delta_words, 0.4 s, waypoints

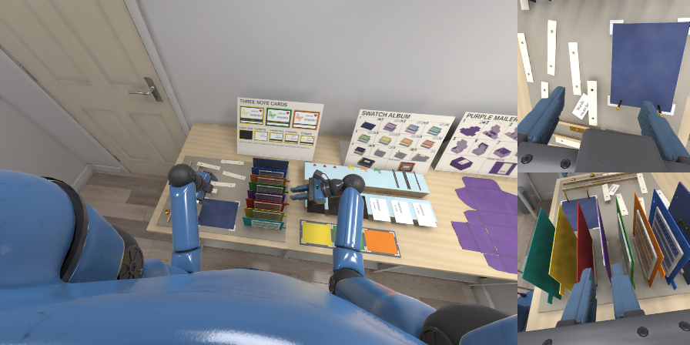R 144 708 351, -81 57 13, 12 -4 99, 23. L -204 712 366, 14 96 26, -29 29 -91, 94. Base. Head 11 57. Camera 860, 0 84 54, 100 0 0

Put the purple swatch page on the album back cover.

R left 1 down 4 tipaway 0 L right 8 up 59 away 47 tipaway 18 cw 8 tipright 4 B500500500 E500500
